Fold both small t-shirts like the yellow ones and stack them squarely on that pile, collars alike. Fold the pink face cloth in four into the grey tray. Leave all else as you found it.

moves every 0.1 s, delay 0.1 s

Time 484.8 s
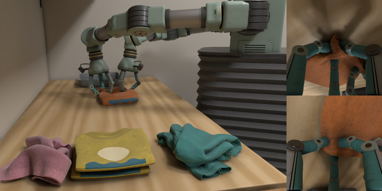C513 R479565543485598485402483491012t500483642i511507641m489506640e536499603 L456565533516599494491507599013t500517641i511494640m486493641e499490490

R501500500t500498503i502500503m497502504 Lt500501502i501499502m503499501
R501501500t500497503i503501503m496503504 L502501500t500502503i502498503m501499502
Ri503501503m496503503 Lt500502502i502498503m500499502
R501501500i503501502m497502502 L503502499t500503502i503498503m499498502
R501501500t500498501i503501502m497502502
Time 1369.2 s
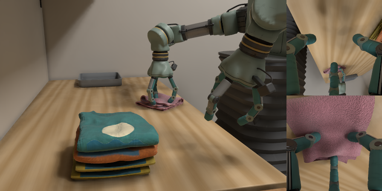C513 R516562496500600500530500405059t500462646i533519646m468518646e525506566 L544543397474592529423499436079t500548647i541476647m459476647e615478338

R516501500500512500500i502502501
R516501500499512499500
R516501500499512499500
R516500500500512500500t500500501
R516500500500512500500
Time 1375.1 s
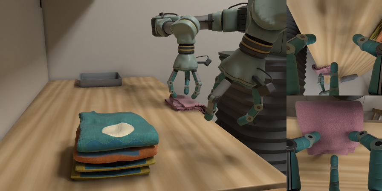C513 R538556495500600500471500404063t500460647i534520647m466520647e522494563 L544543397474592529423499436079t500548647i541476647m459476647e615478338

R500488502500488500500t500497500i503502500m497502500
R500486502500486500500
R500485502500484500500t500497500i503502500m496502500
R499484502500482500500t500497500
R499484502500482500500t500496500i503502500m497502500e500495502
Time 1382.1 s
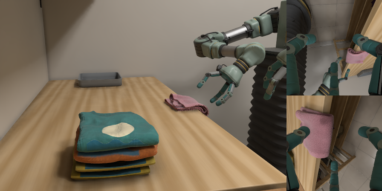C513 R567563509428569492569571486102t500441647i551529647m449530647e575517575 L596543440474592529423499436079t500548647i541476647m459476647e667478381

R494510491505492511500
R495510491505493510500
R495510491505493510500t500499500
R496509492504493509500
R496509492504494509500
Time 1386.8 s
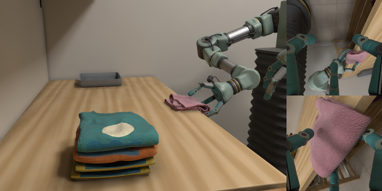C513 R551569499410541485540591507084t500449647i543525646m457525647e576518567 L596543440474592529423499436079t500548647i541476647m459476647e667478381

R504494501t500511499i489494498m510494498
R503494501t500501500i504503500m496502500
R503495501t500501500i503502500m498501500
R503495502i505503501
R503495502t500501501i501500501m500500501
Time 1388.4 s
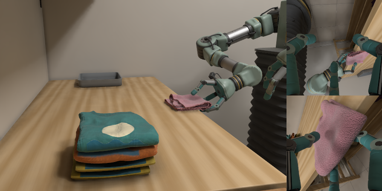C513 R552566499410541485540591507057t500462646i532518646m469518646e576518568 L596543440474592529423499436079t500548647i541476647m459476647e667478381

Rt500502501i499499501m501500501
Rt500503500i496497499m504498499
R501499501499499500500t500509498i488493497m511493497
Rt500501500i500500501m499500500
Ri503502501
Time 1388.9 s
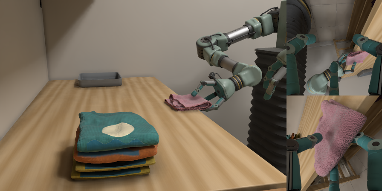C513 R552566499410540484540591507047t500467646i527515646m474515645e576518568 L596543440474592529423499436079t500548647i541476647m459476647e667478381

R501499501500500500500
hold
Rt500502500i496498499m502499500
Rt500508498i489493497m510494497
Rt500502500i497498500m503499500
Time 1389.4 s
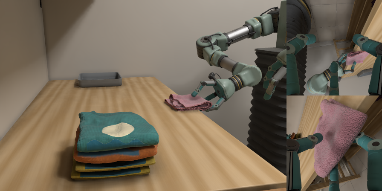C513 R553566499410541484540591507051t500467646i529517646m471517646e576518568 L596543440474592529423499436079t500548647i541476647m459476647e667478381

Rt500508498i491495497m510494497
R500498501t500498501i502501501m498501501
Rt500504499i494497499m505497499
Rt500500501i501501502m499501502
R500499501t500502500i498499500m502499500
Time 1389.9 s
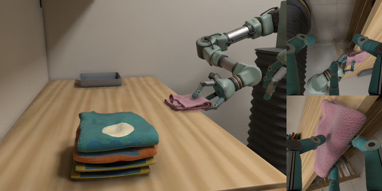C513 R552566499410541484540591507034t500473645i520512645m479512645e576518568 L596543440474592529423499436079t500548647i541476647m459476647e667478381

Rt500508498i491495497m509494497
Rt500500501i499499500m500499500
Rt500505498i492495497m507496497
Rt500510496i488493494m512493494
Rt500514494i483490491m517491492
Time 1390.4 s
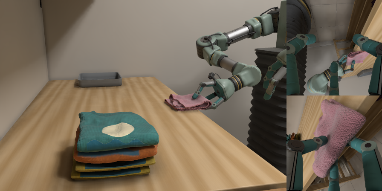C513 R552566499410541484540591507022t500478645i515509644m484509644e576518568 L596543440474592529423499436079t500548647i541476647m459476647e667478381

Rt500512495m514492493
Rt500511496i489494494m512493494
R501499501i489494494m512492493
Rt500511496m513492493
Rt500511495i488493493
Rt500512495m514491492
hold
R500499501i488492493
Rt500512494i487492492
Rt500513494m514491491
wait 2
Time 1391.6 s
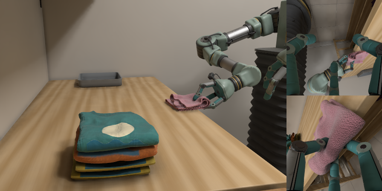C513 R552566499410540484540591507010t500483645i508505643m489507643e576518568 L596543440474592529423499436079t500548647i541476647m459476647e667478381

Rm515490491
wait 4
R500496500
R499494500
R498491500499500500500
R498490500e497490499
R498489501
R498489500
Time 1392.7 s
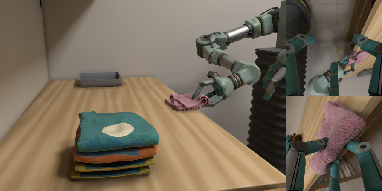C513 R551563499410540483540591506010t500483645i508505643m489507643e575515568 L596543440474592529423499436079t500548647i541476647m459476647e667478381

R498489500i486492492
R497489500
R496488500
R496488500t500514493i486492491
R496487500500501499500
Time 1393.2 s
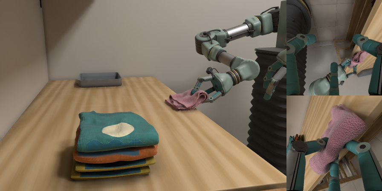C513 R550560499410541483540591506010t500483645i508505643m489507644e574513568 L596543440474592529423499436079t500548647i541476647m459476647e667478381

R496486500
R495485500
R494485500
R494485500
R493484499
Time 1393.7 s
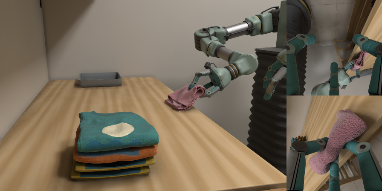C513 R547555498410541484541591506010t500483645i508505643m489507644e573509569 L596543440474592529423499436079t500548647i541476647m459476647e667478381

R493484499
R493484499500499499500
R492484499
R492483499
R491484500e498483499
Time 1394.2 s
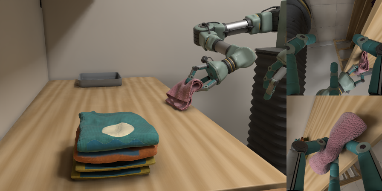C513 R544548498411542484542591506010t500483645i508505643m489507644e572503570 L596543440474592529423499436079t500548647i541476647m459476647e667478381

R491484500
R491484501
R492484501500500499500
R492485502
R491485503
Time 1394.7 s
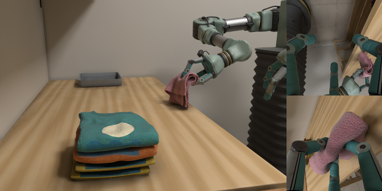C513 R540542497411543484542590506010t500483645i508505643m489507644e571497571 L596543440474592529423499436079t500548647i541476647m459476647e667478381

R491486503
R492486503
R492487503
R492487503
R492488503
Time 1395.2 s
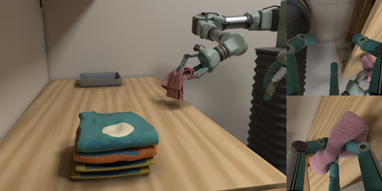C513 R536537498411543484543590506010t500483645i508505643m489507644e571492573 L596543440474592529423499436079t500548647i541476647m459476647e667478381

R493488504
R494489504
R494490504500500499500
R494491503
R494491503
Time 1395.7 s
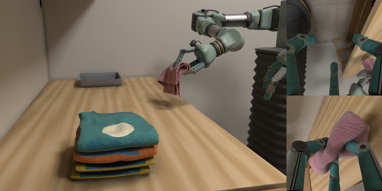C513 R532533499412544484543590506010t500483645i508505643m489507644e570488575 L596543440474592529423499436079t500548647i541476647m459476647e667478381

R494491503
R495491504
R495492504
R495493504
R497495503
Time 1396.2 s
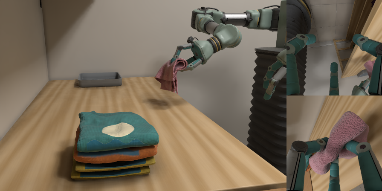C513 R530530500412544484544590506010t500483645i508505643m489507644e570486577 L596543440474592529423499436079t500548647i541476647m459476647e667478381

R499496502
hold
hold
hold
hold
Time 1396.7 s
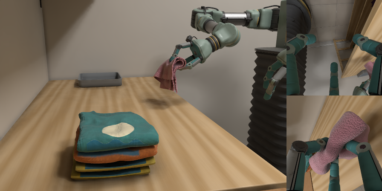C513 R529529501412544484544590506010t500483645i508505643m489507644e570485578 L596543440474592529423499436079t500548647i541476647m459476647e667478381

hold
hold
hold
hold
hold
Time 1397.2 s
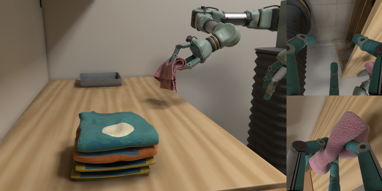C513 R529529501412544484544590506010t500483645i508505643m489507644e570485578 L596543440474592529423499436079t500548647i541476647m459476647e667478381

hold
hold
hold
hold
hold
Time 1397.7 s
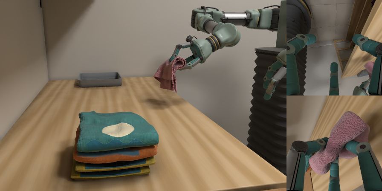C513 R529529501412544484544590506010t500483645i508505643m489507644e570485578 L596543440474592529423499436079t500548647i541476647m459476647e667478381

hold
hold
hold
hold
hold
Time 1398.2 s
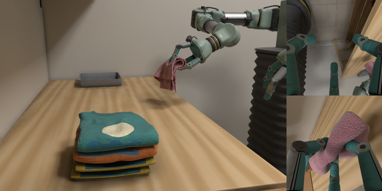C513 R529529501412544484544590506010t500483645i508505643m489507644e570485577 L596543440474592529423499436079t500548647i541476647m459476647e667478381

hold
hold
hold
hold
hold
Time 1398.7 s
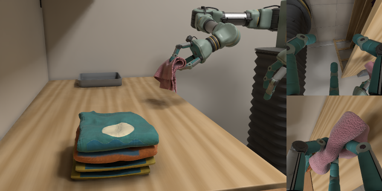C513 R529529501412544484544590506010t500483645i508505643m489507644e570485577 L596543440474592529423499436079t500548647i541476647m459476647e667478381

hold
hold
hold
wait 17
B506500500
B517500500
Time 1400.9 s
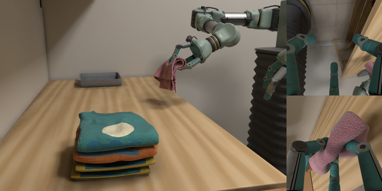C513 R529529501412544484544590506010t500483645i508505643m489507644e570485577 L596543440474592529423499436079t500548647i541476647m459476647e667478381

B530500500
B540500500
B548500500
B551500500
B551500500
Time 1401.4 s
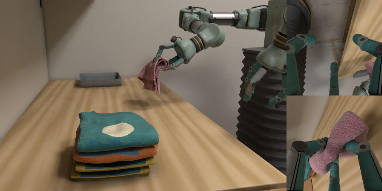C513 R510530497412544484544590506010t500483645i508505643m489507644e555485575 L578543437474592529423499436079t500548647i541476647m459476647e651478378

B547500500
B541500500
B531500500
B519500500
hold
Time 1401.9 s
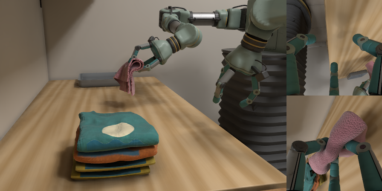C513 R489530494412544484544590506010t500483645i508505643m489507644e533485571 L557543433475592529423499436079t500548647i541476647m459476647e630478374

hold
hold
hold
hold
hold
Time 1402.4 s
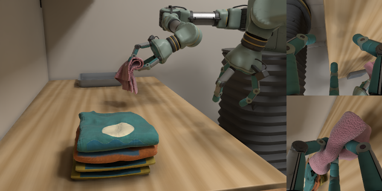C513 R490529494412544484543590506010t500483645i508505643m489507644e531485571 L558542433474592529423499436079t500548647i541476647m459476647e628478374

hold
hold
hold
hold
R496498507 L500499501
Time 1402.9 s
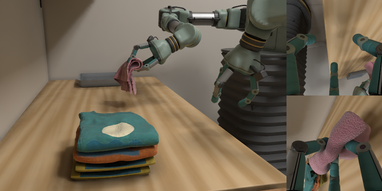C513 R490529494412544484544590506010t500483645i508505643m489507644e531485571 L557543433474592529423499436079t500548647i541476647m459476647e628478374

R492498514
R489497519
R490497521
R489496521
R489496522
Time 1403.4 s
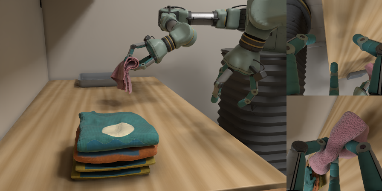C513 R486529500412544484544590506010t500483645i508505643m489507644e531485576 L557543433474592529423499436079t500548647i541476647m459476647e628478374

R488496523
R487496525
R486497527
R485497528
R485497529
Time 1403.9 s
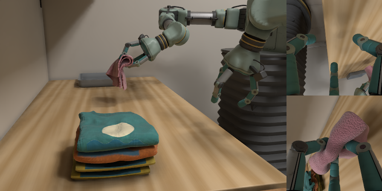C513 R480528509412544484544590506010t500483645i508505643m489507644e532483586 L557543433474592529423499436079t500548647i541476647m459476647e628478374

R484496531
R483496533
R483496534501500501500
R482497535
R482496536
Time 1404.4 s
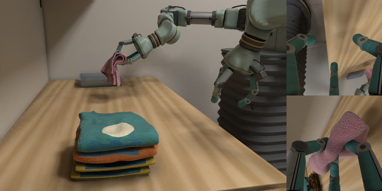C513 R473527523412544484543590507010t500483645i508505643m489507644e535483598 L557543433474592529423499436079t500548647i541476647m459476647e628478374

R481497538e511494529
R481497540e512495529
R481498540
R482498541
R481498541
